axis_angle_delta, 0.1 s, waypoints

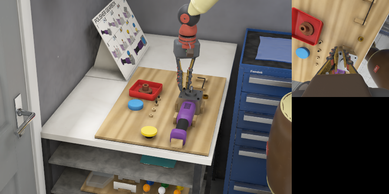R 536 -129 95, 0 0 -100, -95 -30 0, 15. Base. Camera 385 1549 943, 15 -87 -48, -98 -19 2

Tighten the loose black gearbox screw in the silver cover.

position: 0.4 0.3 0.0; rotation: -0.01 0.00 1.00 42.1
base: 0.0 0.0 0.0
